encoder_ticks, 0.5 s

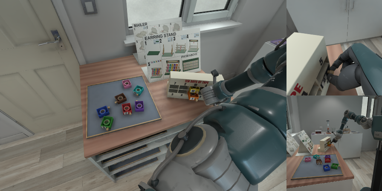R joints 36 118 -100 113 -152 60 24, 98 -696 887, 35 -54 -77, -84 -55 0, 0, tips 15 36 124, 17 56 125, 6 44 70, -10 40 61, -21 40 55. Torso joints 701. Base. Head -50 48. Camera 100 -67 1421, 43 -51 -74, -77 -64 0
2454,3391,905,3336,318,2729,2316,0,15,36,124,17,56,125,6,44,70,-10,40,61,-21,40,55,701,0,0,2048,1480,2591

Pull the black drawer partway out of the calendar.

2454,3393,908,3338,320,2730,2313,0,18,62,113,21,30,112,6,44,65,-10,42,57,-21,40,52,701,0,0,2048,1480,2591
